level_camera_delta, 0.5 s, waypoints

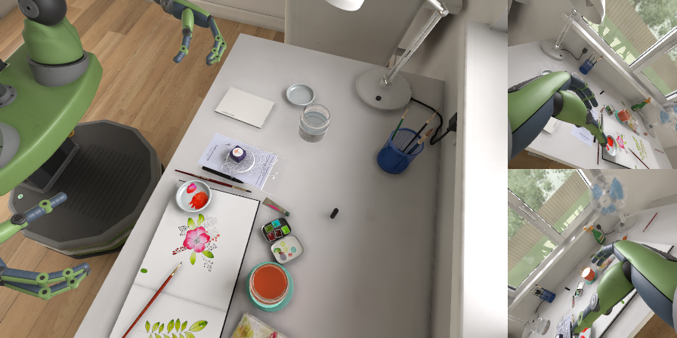R -300 512 164, 83 31 46, 47 4 -88, 118, tips 15 -28 141, 23 110 144, 6 110 144. L -131 529 598, 4 34 -94, -99 -11 -8, 58, tips 15 2 145, 23 -70 144, 6 -70 144. Camera 741, 1 87 49, 100 -1 0

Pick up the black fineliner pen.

R500500500 L504522449521489535466t500479502i500514500m500515500
